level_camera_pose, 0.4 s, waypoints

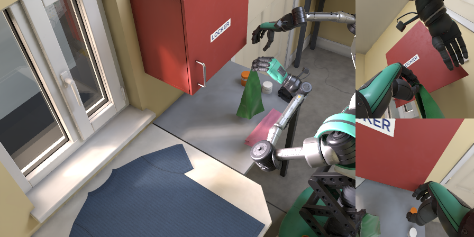R 270 1038 1373, -31 95 -8, -61 -14 78, 45, tips 15 17 125, 21 77 125, 4 77 126, -12 77 121, -28 79 109. L 237 1049 1249, -79 29 54, 29 95 -10, 0, tips 15 -42 122, 21 -56 125, 4 -56 124, -12 -52 122, -28 -54 109. Base. Camera 2169, -7 73 68, 100 9 0
R567760593469595492439486578045t500500500i500500500m500500500r500500500l500500500 L559762562421529554529595490000t500500500i500500500m500500500r500500500l500500500 B500500500

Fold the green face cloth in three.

R572768598460588472428489568048t500499500i500501500m500501500r500502500l500501500 L557760561433547557547587483000t501497499i500503498
